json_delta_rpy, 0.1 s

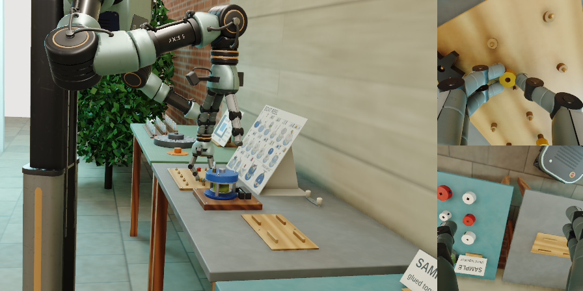R 384 -370 349, 3 0 -100, -50 87 -1, 126, tips 0 -75 146, 12 74 147, -12 74 147. L 299 517 31, 0 0 -100, -98 19 0, 12, tips 0 14 145, 12 -15 147, -12 -15 146. Base. Camera 407 -1477 519, -2 98 -18, 100 4 7

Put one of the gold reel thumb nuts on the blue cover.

{"left": {"position": {"x": 3.3, "y": -5.0, "z": 9.0}, "rotation": {"roll": 0.0, "pitch": 0.0, "yaw": 4.5}, "grip": 0.00}}
